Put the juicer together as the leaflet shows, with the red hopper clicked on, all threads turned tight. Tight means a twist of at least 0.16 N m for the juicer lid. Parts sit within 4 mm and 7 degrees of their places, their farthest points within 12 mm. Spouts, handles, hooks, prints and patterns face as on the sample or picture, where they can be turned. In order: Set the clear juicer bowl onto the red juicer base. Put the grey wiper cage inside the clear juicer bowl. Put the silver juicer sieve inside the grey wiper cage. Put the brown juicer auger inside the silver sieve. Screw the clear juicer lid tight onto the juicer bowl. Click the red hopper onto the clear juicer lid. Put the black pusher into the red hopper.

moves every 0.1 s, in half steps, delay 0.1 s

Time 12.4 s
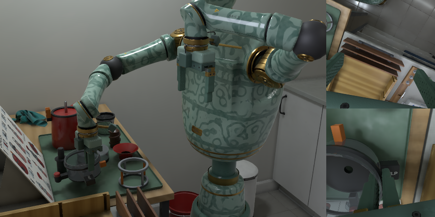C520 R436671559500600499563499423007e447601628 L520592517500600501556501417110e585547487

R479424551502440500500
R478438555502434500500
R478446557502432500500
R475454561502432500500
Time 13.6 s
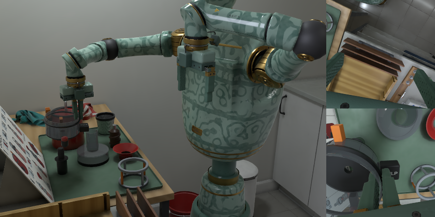C520 R420642597500600499583500555007e440591665 L520592517500600501556501417110e585547487

R472478566502434502500
R472478566500434500500
R472478566500434500500
R472482566500434502500
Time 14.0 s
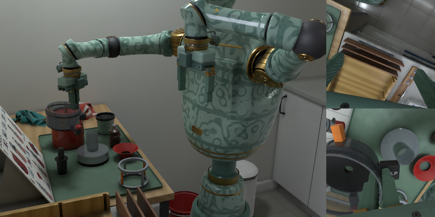C520 R413637611501600500546500589007e442591676 L520592517500600501556501417110e585547487

R472482568500432502500
R472482568500432502500
R472482566500434502500
R471482570500434502500
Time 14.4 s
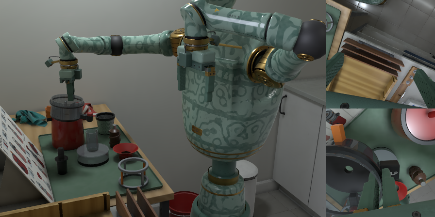C520 R407634626500600500497500600007e445591686 L520592517500600501556501417110e585547487

R468482576500436500500
R464480587500442500500
R461478591500452502500
R466482577500470502500
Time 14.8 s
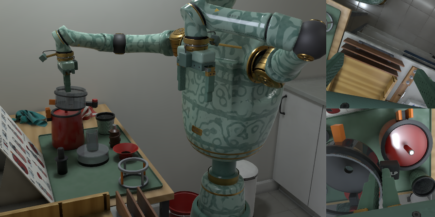C520 R399630644500600500453500588007e448591693 L520592517500600501556501417110e585547487

R476486557500486500500
R489492528
R497496508
hold
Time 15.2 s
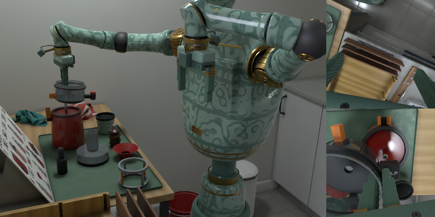C520 R394628654500600500444500583007e450589697 L520592517500600501556501417110e585547487

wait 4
R502496498
hold
R502498500498500500500
R502498500
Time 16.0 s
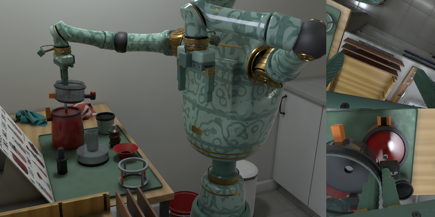C520 R394628654500600501445500583007e450589697 L520592517500600501556501417110e585547487

hold
R496498509500500498500
R483498527503500496500
R472500542505500495500
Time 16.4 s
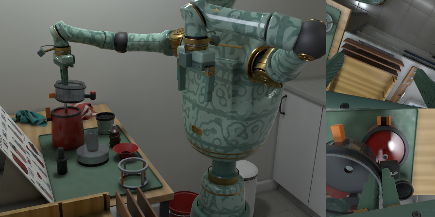C520 R394628654501600500445500583007e450589697 L520592517500600501556501417110e585547487

R467500551509500494500
R469506551510500492500
R472512546507500493500
R480520533507500495500
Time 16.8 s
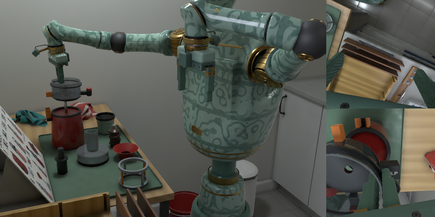C520 R387629664506600506444499583007e448589693 L520592517500600501556501417110e585547487

R491524515
R499530504
R502536500
R502544500
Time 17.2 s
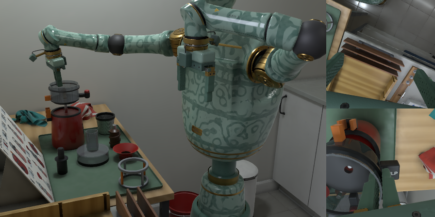C520 R384634669508599509444497583007e447591690 L520592517500600501556501417110e585547487

R500548500
R500544500
R500534500
R502520500
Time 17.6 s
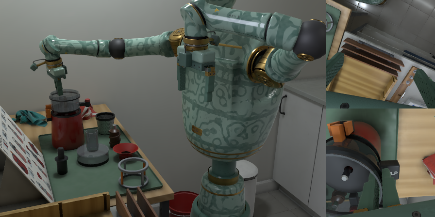C520 R384645669508599509444497583007e447596690 L520592517500600501556501417110e585547487

hold
hold
hold
R502506500500500500523
hold
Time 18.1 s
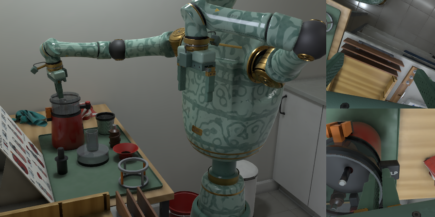C520 R385647669508599509444497583007e448597690 L521592517500600501556501417110e585547487

R500504500
hold
R502494500
R502474500
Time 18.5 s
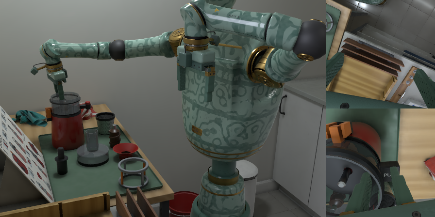C520 R385648669509599509444497583030e448597690 L520592517501600501556501417110e585547487

R502454500
R505444497
R512442490
R532452471500502500500
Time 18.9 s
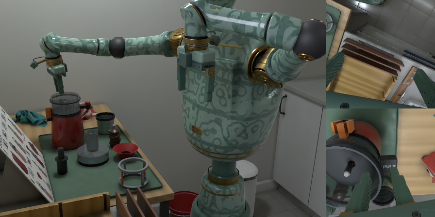C520 R385640668508599509444497583030e447594690 L520592517500600501556501417110e585547487

R552464450
R566482437498504502500
R574500428498506502497
R578514425498506500500
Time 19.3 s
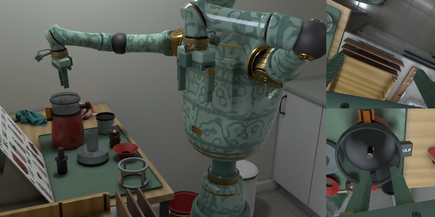C520 R394632659507599508446496584030e449590695 L520592517501600501556501417110e585547487

R578522425498508500500
R576528424496508501500
R575532424496508501500
R574536426498508502500
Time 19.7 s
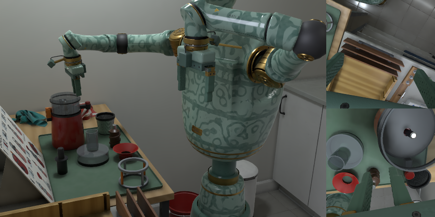C520 R411636643505600507450497587027e451591697 L520592517501600501556501417110e585547487

R574538426498506502500
R574540428496506501500
R574542428496508501500
R571542429496508501500
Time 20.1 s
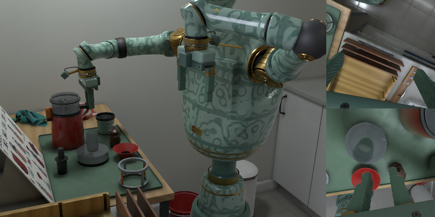C520 R427644627503600505455497589027e449596693 L520592517501600501556501417110e585547487

R571544429498508502500
R570544429498506502500
R569546431496506501500
R569546433495506503500
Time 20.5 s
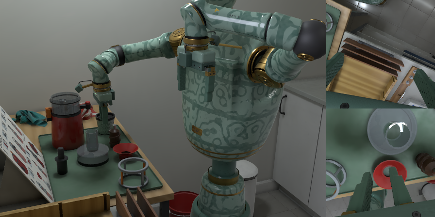C520 R443653611502600503460498592027e446603682 L521592517501600501556501417110e585547487

R569548433497506504500
R567548433498506502500
R567546435
R554538447498502500500
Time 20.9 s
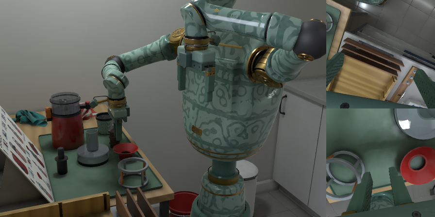C520 R458664597500600501465499594027e446611668 L521592517500600501556501417110e585547487

R539528462
R520514481
hold
hold
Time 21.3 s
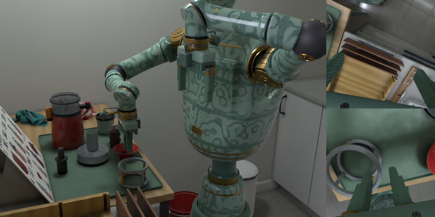C520 R467670588500600500466500594027e447617658 L521592517500600501556501417110e585547487

hold
hold
R502500500
R504506499
R509518495
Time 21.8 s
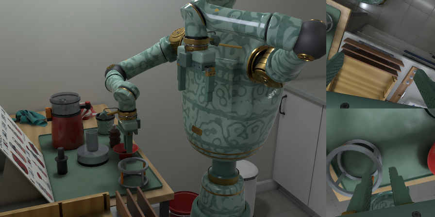C520 R467670588500600500466500594027e447617658 L521592517500600501556501417110e585547487

R509530495
R504538499
R500536502
R500528502500500502500
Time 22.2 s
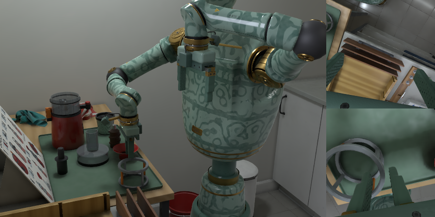C520 R468676587501600500466500594027e449621658 L521592517500600501556501417110e585547487

R500516500
hold
hold
R502500500500500500473
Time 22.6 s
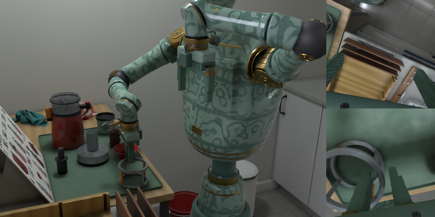C520 R468680587500600500466500594027e451623658 L521592517500600501556501417110e585547487

hold
hold
R500498500
R500494500
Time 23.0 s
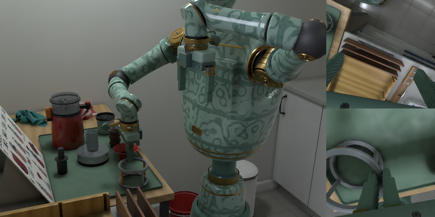C520 R468681587500600500466500594008e451623658 L521592517500600501556501417110e585547487

R498476502
R495454507
R480432521500502500500
R465418536500504498500
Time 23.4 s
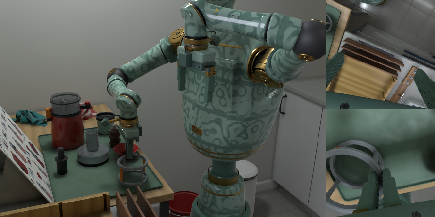C520 R467675588500600500466500594008e449620658 L521592517500600501556501417110e585547487

R455416547500506498500
R448422554500506500500
R445426557500508500500
R443430559500510500500
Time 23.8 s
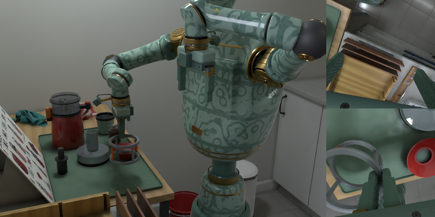C520 R458658597500600499469500595008e444607669 L520592517500600501556501417110e585547487

R440432560502510500500
R438434562502510500500
R436438564500510498500
R435440566500510500500
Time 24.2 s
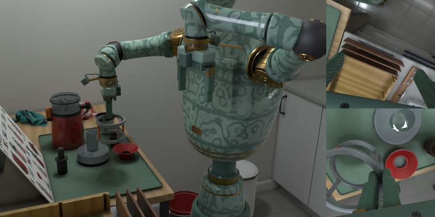C520 R445644610500600500476500597008e444596682 L521592517500600501556501417110e585547487

R435444566500510500500
R435446566500510500500
R433450567500510500500
R431454569500508500500
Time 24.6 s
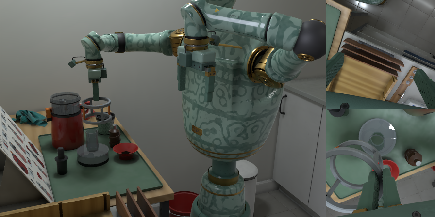C520 R430631624500600500483500599008e448588694 L521592517500600501556501417110e585547487

R431458569502508500500
R430460571502510502500
R428466573500510502500
R426472572500508502500
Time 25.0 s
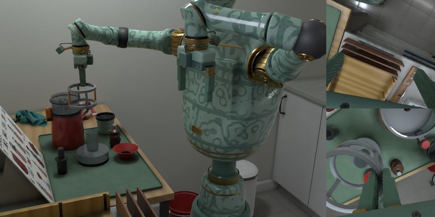C520 R415622639501600500490500599008e451584700 L520592517500600501556501417110e585547487

R426482574502506502500
R428490573502506502500
R441498559
R458504541
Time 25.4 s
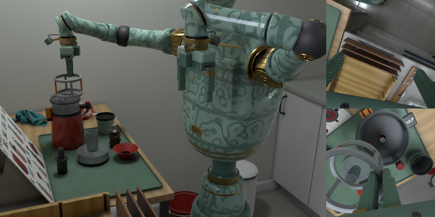C520 R399618655501600500495500600008e452583701 L520592517500600501556501417110e585547487

R478502520
R493500507
R500500500
hold
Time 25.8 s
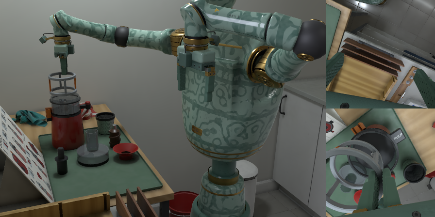C520 R393618661500600500496500600008e451584699 L520592517500600501556501417110e585547487

R500500502
R498502522
R495504540
R495514540
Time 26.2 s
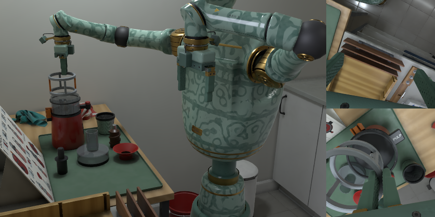C520 R393619663500600500496500600008e452584700 L520592517500600501556501417110e585547487

R497524530
R500530514
R499532504
R500538500
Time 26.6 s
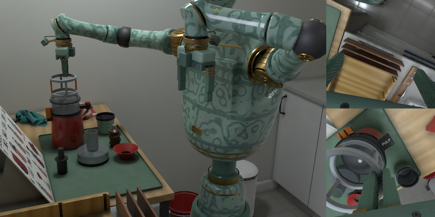C520 R392623669500600500496500600008e454585703 L520592517500600501556501417110e585547487

R500548500
R500552500
R502552500
R502542500
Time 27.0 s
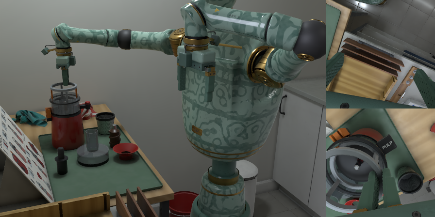C520 R392634669500600500496500600008e455588704 L521592517500600501556501417110e585547487

R500530500
R500514500
R500504500
hold
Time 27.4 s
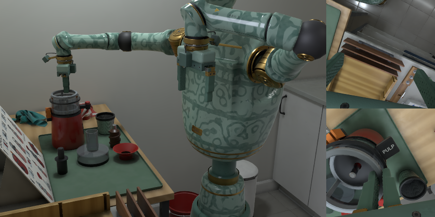C520 R392641669500600500496500600008e455590704 L521592517500600501556501417110e585547487

hold
R500500500500500500514
hold
hold
R502500500
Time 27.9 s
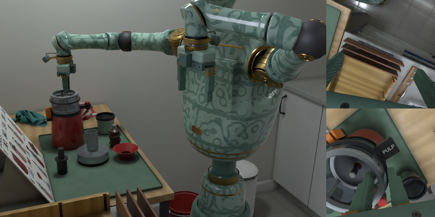C520 R392641669500600500496500600022e455590704 L520592517500600501556501417110e585547487

R502488500
R502464500
R509448504500502500500
R522448512500506500500
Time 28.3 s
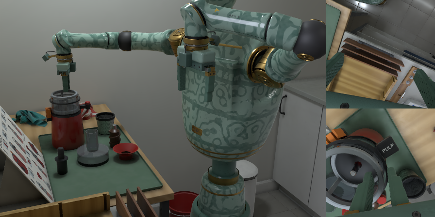C520 R392637669500600500496500600022e455589704 L520592517500600501556501417110e585547487

R542458524500514500500
R562476538500524500500
R577500544498532498540
R583526547498536498540
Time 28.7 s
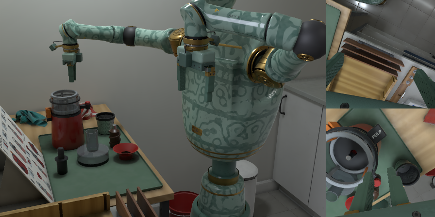C520 R400629674499600500506500600022e462584712 L520592517501600501556501417110e585547487

R581546545498540498540
R574562542500540498540
R562576538500540498536
R553584532498540500500
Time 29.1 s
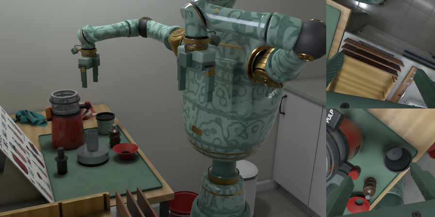C520 R417638684500600500534500594103e477576724 L521592517500600501556501417110e585547487

R544590526498538500500
R535594520500534500500
R526586515500526498500e496512499
R517566509500514500500
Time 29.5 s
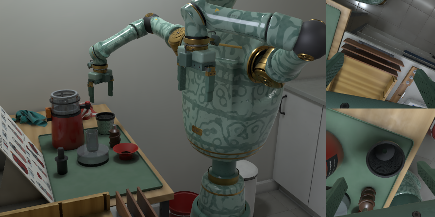C520 R427657690500600500559500581110e482573727 L521592517500600501556501417110e585547487

R507540505500506500500
R504516503
hold
hold
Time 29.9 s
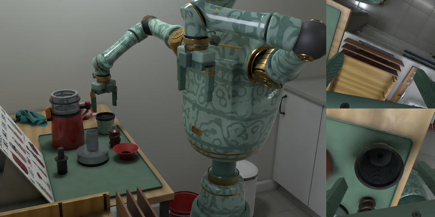C520 R429667691500600500565500576110e481575726 L520592517500600501556501417110e585547487

hold
hold
R498500500
hold
hold
R500498500
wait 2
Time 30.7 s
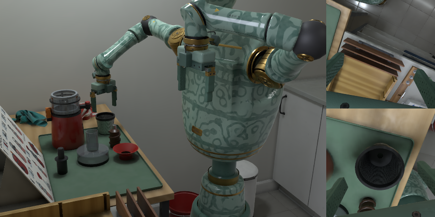C520 R429667691500600500565500576110e481575726 L521592517500600501556501417110e585547487

R503512494
R504524489
R504534491
R503538496
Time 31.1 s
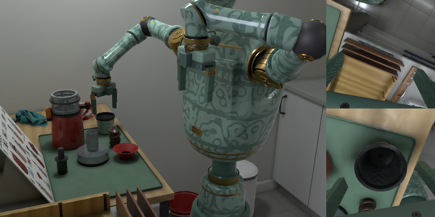C520 R429671689500600500565500576110e479576726 L521592517500600501556501417110e585547487

R500532500
R500522500
hold
R502502500
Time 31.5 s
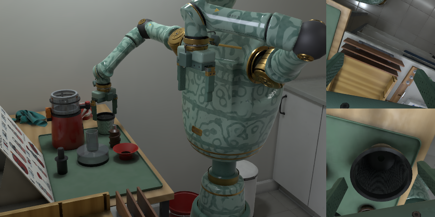C520 R429677689500600500565500576110e477579724 L520592517500600501556501417110e585547487

R500500500
R500500500500500500460
R500500500500500500460
R500500500500500500460
R500500500500500500490
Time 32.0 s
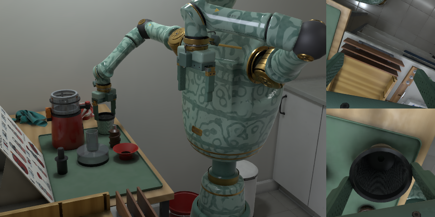C520 R429677689500600500565500576090e476579724 L521592517500600501556501417110e585547487

R500486500500500500490
R500460498500500500490
R500432498
R499408496500504500500
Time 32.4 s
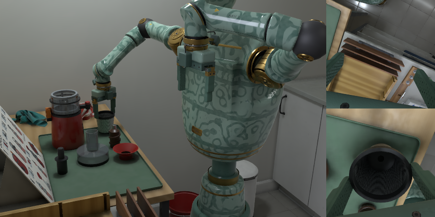C520 R429674689500600500565500576090e478577725 L520592517501600501556501417110e585547487

R495396493500506500500e530478513
R492394490500506500500e525486510
R488394486500508500500
R485396483500508500500
